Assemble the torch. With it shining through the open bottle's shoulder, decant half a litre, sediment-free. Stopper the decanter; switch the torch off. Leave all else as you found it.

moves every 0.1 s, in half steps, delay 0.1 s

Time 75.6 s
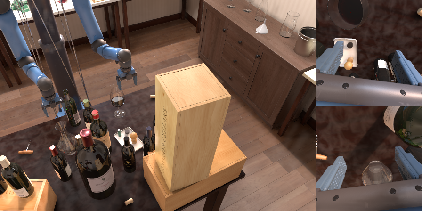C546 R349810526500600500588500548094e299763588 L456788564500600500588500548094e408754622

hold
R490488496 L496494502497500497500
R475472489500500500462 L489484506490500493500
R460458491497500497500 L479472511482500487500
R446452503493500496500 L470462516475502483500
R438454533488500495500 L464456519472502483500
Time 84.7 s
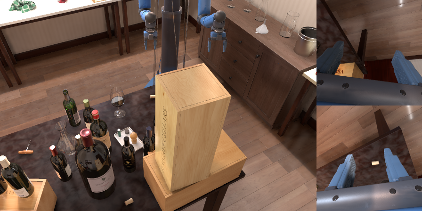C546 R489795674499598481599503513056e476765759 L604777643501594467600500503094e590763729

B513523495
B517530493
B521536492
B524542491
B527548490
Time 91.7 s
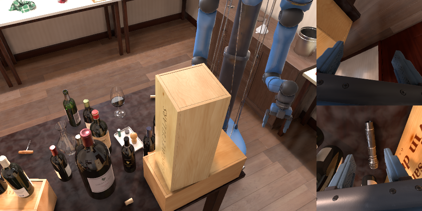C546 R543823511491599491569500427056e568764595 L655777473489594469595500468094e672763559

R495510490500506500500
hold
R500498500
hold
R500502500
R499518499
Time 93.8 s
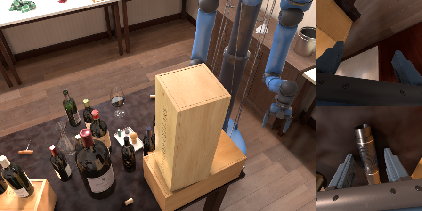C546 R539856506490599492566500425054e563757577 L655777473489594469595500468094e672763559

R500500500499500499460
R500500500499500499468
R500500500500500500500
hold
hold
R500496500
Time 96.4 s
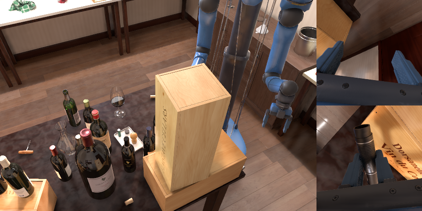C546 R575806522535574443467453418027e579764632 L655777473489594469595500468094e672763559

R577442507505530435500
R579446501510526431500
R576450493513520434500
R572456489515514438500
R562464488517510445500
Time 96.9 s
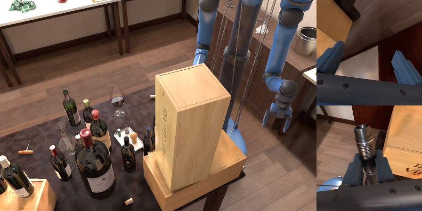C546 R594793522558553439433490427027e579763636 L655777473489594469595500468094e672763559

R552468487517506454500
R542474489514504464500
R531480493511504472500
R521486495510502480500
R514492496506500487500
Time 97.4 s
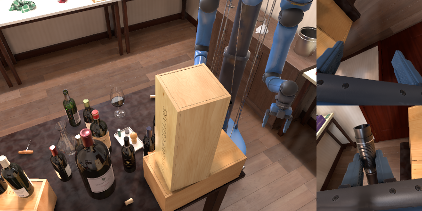C546 R606786520572537441431525432027e576763634 L655777473489594469595500468094e672763559

R507496498503500494500
hold
hold
hold
B497499500
B491497502
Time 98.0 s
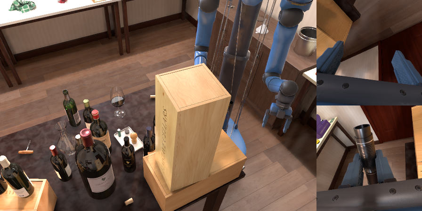C546 R607785519573536442432530433027e576764633 L655777473489594469595500468094e672763559

B481495504
B471492506
B462489508
B454487510
B447485511
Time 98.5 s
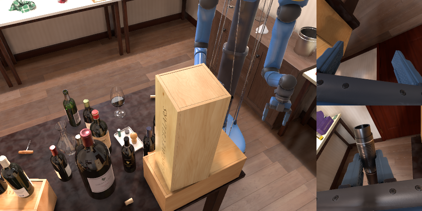C546 R610785533575536444434530431027e576764644 L659778488490595469595501470094e673763572

B442484512
B440483513
B438482514
B437481514
B438482514
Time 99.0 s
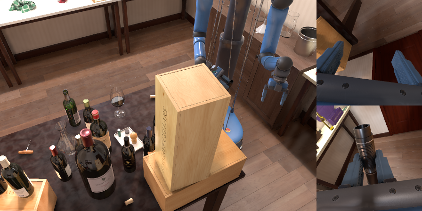C546 R616785568577536447437530428027e576764675 L667777525491594468597501475094e677763608

B441483513
B445484512
B451486510
B457488509
B465490508
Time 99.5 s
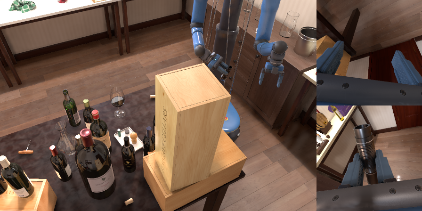C546 R619785600579535451441529425027e575764706 L672777560493594467598500479094e679763644

B474493506
B484496504
B493498502
B498497500
B498494500
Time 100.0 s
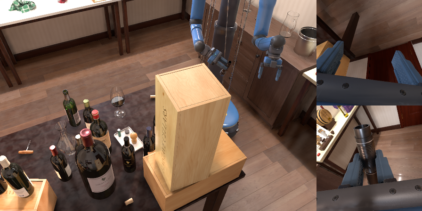C546 R620785611580535452442529424027e574764718 L674777571493594467598500481094e679763658

B496489502
B493484503
B490479504
B488475505
B487471505
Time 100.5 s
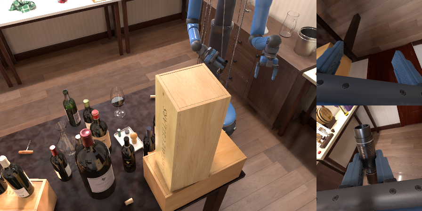C546 R614785614581536453443530424027e567764721 L668777576493594468598501482094e673763662

B486468506
B485464507
B484461507
B483459507
B481457508
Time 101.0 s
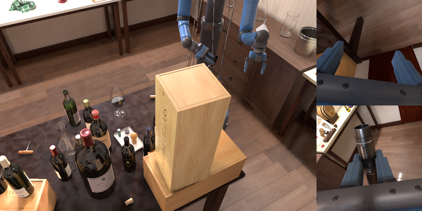C546 R599785626582536455444530422027e550764731 L653777588494594468599501484094e657763675

B480454508
B480452508
B480452509
B479452509
B479452509
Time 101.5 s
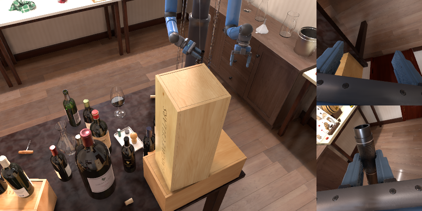C546 R578785641583536458447530420027e526764744 L634777606496594467599500488094e635763691

B480452509
B481453508
B481455508
B481457508
B482459508
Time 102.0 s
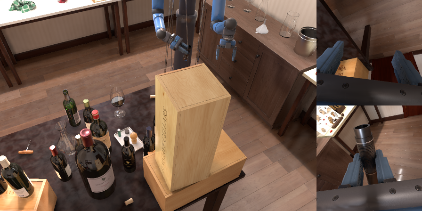C546 R556785655585535461450530419027e501764757 L613777622497594467600500491094e612763707

B484462507
B485465506
B486469505
B488472505
B490476505
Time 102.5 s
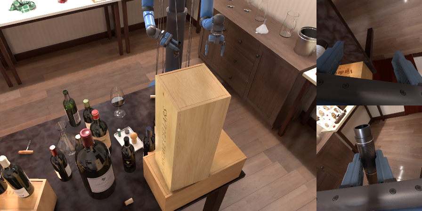C546 R538785667586535463452530417027e479764768 L596777634498594467600500494094e591763721

B492480504
B494485503
B496490502
B497495501
hold
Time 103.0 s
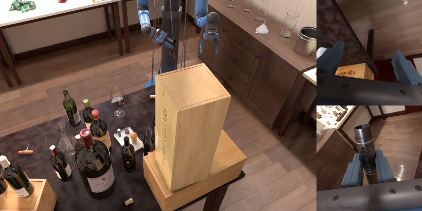C546 R532785670586535464453530417027e472764770 L590777638498594467600500495094e584763725

hold
hold
hold
hold
hold
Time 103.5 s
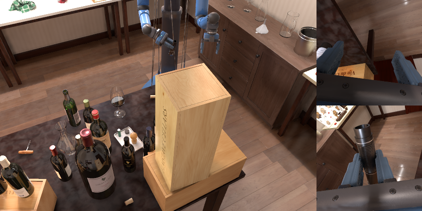C546 R533785670586536464453530417027e472764771 L591777638498594467600501495094e584763726

hold
hold
hold
B501499500
B504493500
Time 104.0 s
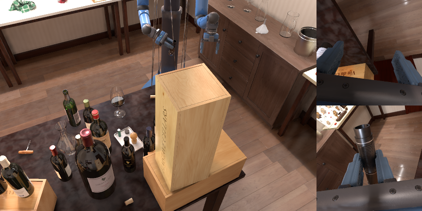C546 R533785670586536464453530417027e471764771 L591777639498594467600500495094e584763726

B508485500
B512477501
B516469501
B519462501
B523456500
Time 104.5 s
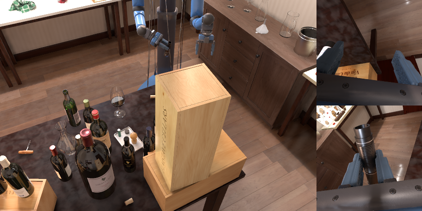C546 R519785664586536464453529417027e457764764 L577777632498594467600501495094e569763719

B525451501
B528447501
B529444501
B530441501
B531440502
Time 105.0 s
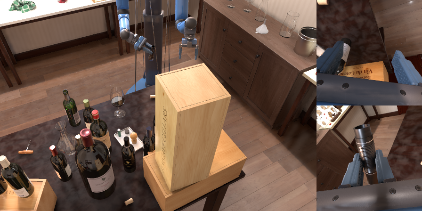C546 R491785652586536464453529417027e433764753 L550777620498594467600501495094e546763709

B531440501
B531441501
B529444501
B527448501
B525452501
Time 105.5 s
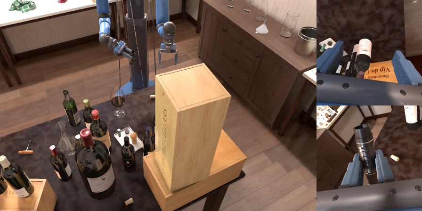C546 R457785636587535465454530416027e399764738 L516777605498594467600500496094e512763694

B522457501
B519464501
B515471501
B512478500
B508485500
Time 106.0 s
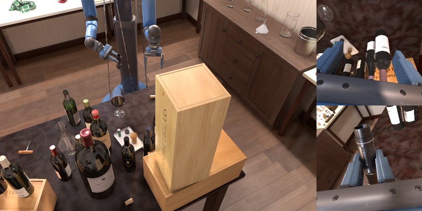C546 R436785626587535465454530416027e376764727 L495777595499594467600500496094e489763683

hold
B502498500
B506498498
B512496497
B518494495
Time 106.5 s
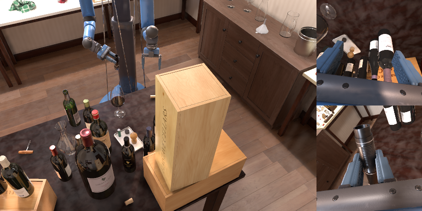C546 R434785624586536464454529416027e371764724 L492777593498594467600501496094e484763680

B523491494
B528489493
B531489492
B534489491
B535488491
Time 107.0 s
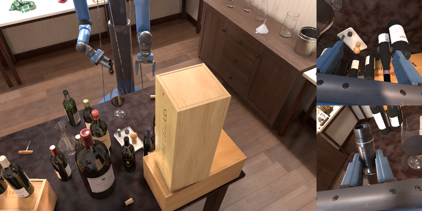C546 R424785609586535462451530418027e366764713 L482777577497594467600500493094e478763666

B536487490
B537487490
B538487490
B537487490
B535487491
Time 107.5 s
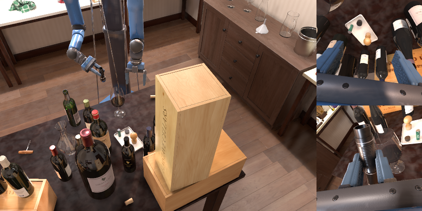C546 R412785589584536459448530420027e357764695 L468777555496594467599500489094e467763644

B532489492
B528490492
B524491493
B520493495
B516495496
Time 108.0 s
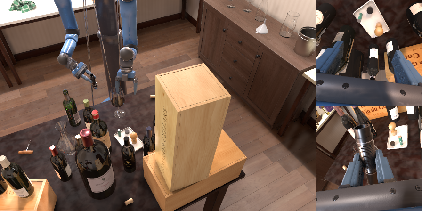C546 R401785573583536457446530421027e348764679 L456777536495594467599500486094e457763624

B511497497
B505498499
hold
hold
hold
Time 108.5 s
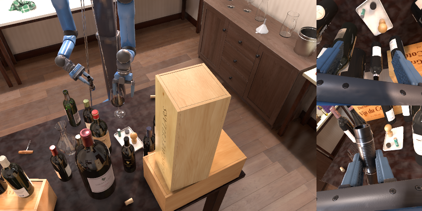C546 R399785570583536456446530422027e347764676 L454777533495594468599500486094e455763621

hold
hold
hold
hold
hold
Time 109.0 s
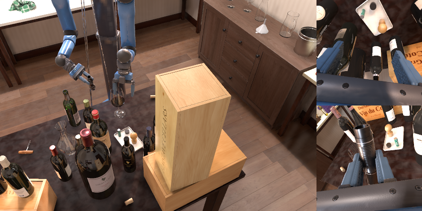C546 R399785570582536456445530422027e347764676 L454777534495594467599500486094e455763621

hold
L500504503500494506460
L500512500501486511460
L500520497499480516460
L500526497500474521460
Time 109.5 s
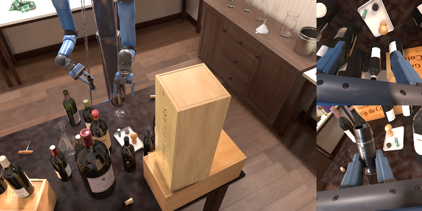C546 R399785571582536456445530422027e347764676 L454779534492594467600506493082e455764622

L500530500502466528460
L500532500502460534473
L501536499502454540500
L500538497505450542500
L500536494507446546500
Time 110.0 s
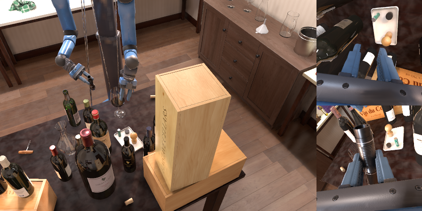C546 R399785571582536456445530422027e347764676 L454788533476589463588536529034e456765628

L501536496508446548500
L501536496511446548500
L500536497514446547500
L500534497515446549500
L499534499515448549500
